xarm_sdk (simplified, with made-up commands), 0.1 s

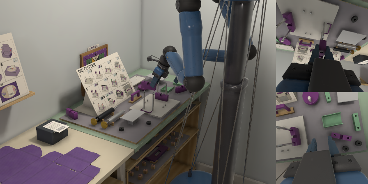R 307 -217 126, 50 1 -87, 0 -100 0, 38. L 317 89 198, 41 1 -91, -3 100 0, 21. Base. Camera -625 1845 1001, 47 -79 -39, -86 -52 1
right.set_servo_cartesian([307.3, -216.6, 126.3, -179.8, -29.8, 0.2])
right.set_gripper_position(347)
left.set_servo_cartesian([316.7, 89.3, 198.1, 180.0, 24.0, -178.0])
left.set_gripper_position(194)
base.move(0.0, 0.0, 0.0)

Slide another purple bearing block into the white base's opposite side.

right.set_servo_cartesian([307.4, -216.7, 126.3, -179.8, -29.8, 0.2])
left.set_servo_cartesian([315.9, 88.9, 190.9, 180.0, 24.0, -179.5])
left.set_gripper_position(0)
